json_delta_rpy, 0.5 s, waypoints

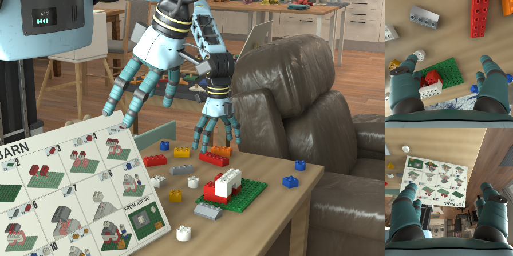R 531 -235 381, -39 -4 -92, 10 -99 0, 112, tips 19 -66 131, 19 66 131, -19 66 131, -19 -66 131. L 343 370 104, 0 0 -100, 34 94 0, 112, tips 19 65 131, 19 -65 131, -19 -65 131, -19 65 131. Base. Camera 1071 -958 626, -50 81 -30, 85 52 1

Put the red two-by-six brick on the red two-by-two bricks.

{"right": {"position": {"x": 0.3, "y": -0.1, "z": -0.3}, "middle": {"middle_x": 0.0, "middle_y": -0.1, "middle_z": 0.0}, "ring": {"ring_x": 0.0, "ring_y": 0.1, "ring_z": 0.0}}, "left": {"position": {"x": -37.5, "y": 43.8, "z": -6.6}, "rotation": {"roll": 0.0, "pitch": 0.2, "yaw": -49.0}, "index": {"index_x": 0.0, "index_y": 0.4, "index_z": -0.1}, "middle": {"middle_x": 0.0, "middle_y": 0.4, "middle_z": -0.1}, "ring": {"ring_x": 0.0, "ring_y": 0.3, "ring_z": -0.1}}, "base": {"forward": 0.1, "left": 0.0, "turn_left": 0.0}}
